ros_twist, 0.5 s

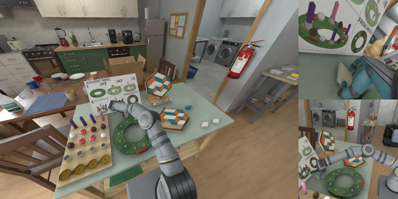R 639 86 811, 0 0 -100, 58 -82 0, 21, tips 14 15 91, 14 61 91, 6 37 60. Base. Camera 20 127 1450, 72 -30 -63, -38 -93 0

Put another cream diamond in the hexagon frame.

twist: {linear: {x: 0.004, y: -0.037, z: 0.098}, angular: {x: 0.00, y: 0.00, z: 0.34}}
gripper: {position: 0.006}
thumb: {thumb_x: 0.000, thumb_y: 0.002, thumb_z: 0.000}
index: {index_x: 0.000, index_y: -0.003, index_z: 0.000}
middle: {middle_x: 0.000, middle_y: 0.000, middle_z: -0.008}
cmd_vel: {linear: {x: 0.000, y: 0.000}, angular: {z: 0.000}}
